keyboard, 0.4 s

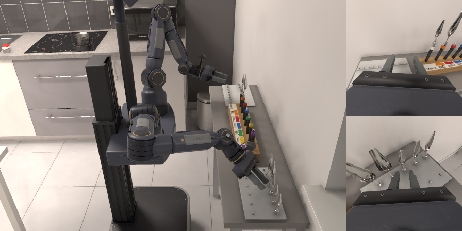R 287 866 908, 64 65 -41, -54 0 -84, 25. L 236 772 1624, 93 22 -29, -30 0 -96, 50. Base. Camera 916, -3 52 85, 100 5 0

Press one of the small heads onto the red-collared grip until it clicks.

R> d3 f1 s1
